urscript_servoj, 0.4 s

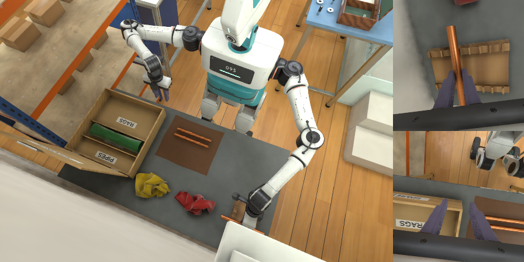R joints 82 79 -68 137 -80 101 -125, 297 -300 948, 0 0 -100, -6 100 0, 49. L joints 88 35 -97 56 -96 65 -63, 684 322 856, 33 2 -95, -94 -6 -33, 17. Torso joints 327. Base. Camera 798 171 1983, -36 -20 -91, -44 90 -2
servoj([1.4346, 1.3785, -1.1900, 2.3921, -1.4037, 1.7570, -2.1820]) # right
rq_move(157) # right
servoj([1.5361, 0.6147, -1.6900, 0.9841, -1.6706, 1.1407, -1.0942]) # left
rq_move(221) # left
set_torso([0.327])
set_base([0.000, 0.000, 0.0000])

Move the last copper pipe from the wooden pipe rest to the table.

servoj([1.4339, 1.3801, -1.1902, 2.3918, -1.4042, 1.7562, -2.1839]) # right
servoj([1.5974, 0.6478, -1.6941, 1.1872, -1.6864, 1.2355, -0.9312]) # left
rq_move(255) # left
set_base([0.000, 0.000, -0.0003])
